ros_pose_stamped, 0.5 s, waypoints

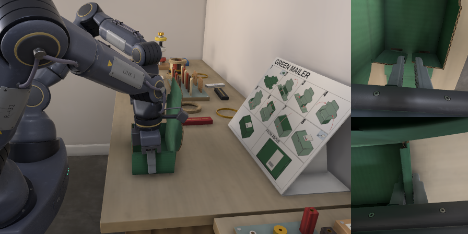R 431 -101 21, 7 0 -100, 0 -100 0, 9. L 437 97 64, 3 0 -100, -100 1 -3, 16. Base. Camera 372 -760 445, 16 91 -39, 99 -16 4
right_pose: {position: {x: 0.4307, y: -0.1006, z: 0.0211}, orientation: {x: 0.999, y: -0.001, z: 0.034, w: 0.001}}
right_gripper: {position: 0.0093}
left_pose: {position: {x: 0.4372, y: 0.0972, z: 0.0637}, orientation: {x: -0.705, y: 0.709, z: -0.011, w: 0.010}}
left_gripper: {position: 0.0164}
base: {forward: 0.0000, left: 0.0000, turn_left: 0.000}

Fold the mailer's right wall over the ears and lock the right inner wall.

right_pose: {position: {x: 0.4308, y: -0.1017, z: 0.0106}, orientation: {x: 0.999, y: -0.001, z: 0.034, w: 0.000}}
right_gripper: {position: 0.0064}
left_pose: {position: {x: 0.4373, y: 0.0983, z: 0.0567}, orientation: {x: -0.705, y: 0.709, z: -0.009, w: 0.008}}
left_gripper: {position: 0.0185}
base: {forward: -0.0001, left: 0.0001, turn_left: 0.000}
